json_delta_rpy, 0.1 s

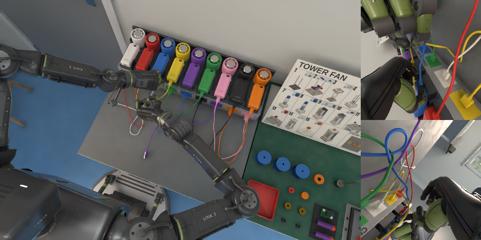R 481 -27 116, 83 52 -18, -55 78 -29, 6, tips 17 32 106, 18 63 108, 6 43 74, -10 40 67, -21 39 60. L 585 -23 98, 79 0 -62, 6 100 7, 2, tips 16 -34 106, 18 -57 108, 7 -45 62, -10 -43 56, -22 -42 51. Base. Camera 174 -274 951, 30 10 -95, 34 -94 1

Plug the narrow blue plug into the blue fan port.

{"right": {"position": {"x": 2.6, "y": 0.6, "z": -2.0}}, "left": {"grip": 0.00}}
